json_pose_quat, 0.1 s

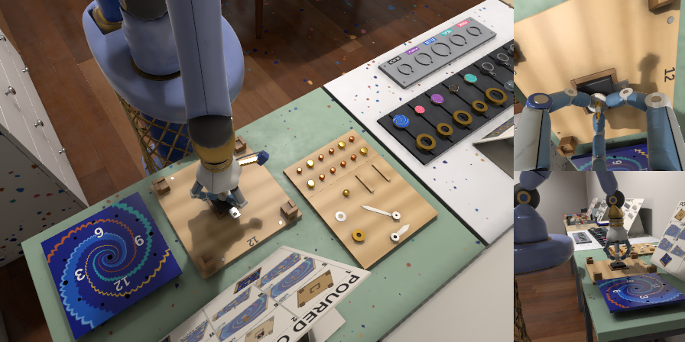R 405 -51 42, 0 0 -100, 68 -73 0, 25, tips 0 -22 133, 18 9 132, -17 9 132. Base. Camera 717 -179 715, -41 29 -86, 56 83 1
{"arm": {"position": [0.405, -0.051, 0.042], "rotation": [0.001, -0.930, -0.368, -0.001], "gripper": 0.025, "thumb": [0.000, -0.022, 0.133], "index": [0.018, 0.009, 0.132], "middle": [-0.017, 0.009, 0.132]}, "base": [0.000, 0.000, 0.000]}

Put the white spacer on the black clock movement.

{"arm": {"position": [0.405, -0.051, 0.030], "rotation": [0.001, -0.930, -0.368, 0.000], "gripper": 0.010, "thumb": [0.000, -0.018, 0.130], "index": [0.014, 0.006, 0.130], "middle": [-0.013, 0.007, 0.130]}}
